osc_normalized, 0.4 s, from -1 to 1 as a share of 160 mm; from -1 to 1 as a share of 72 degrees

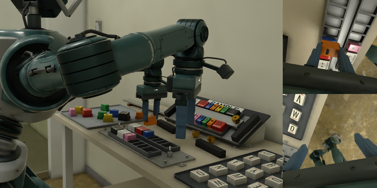R 370 -345 212, 0 0 -100, -52 -86 0, 110. L 427 144 101, -2 1 -100, -94 -35 1, 36. Base. Camera 79 -1062 435, 24 95 -19, 97 -24 3

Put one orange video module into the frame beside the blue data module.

[0.000, 0.000, 0.000, 0.000, 0.000, 0.000, -1.00, 0.021, -0.072, -0.119, -0.001, -0.003, -0.004, 0.53, 0.000, 0.000, 0.000]
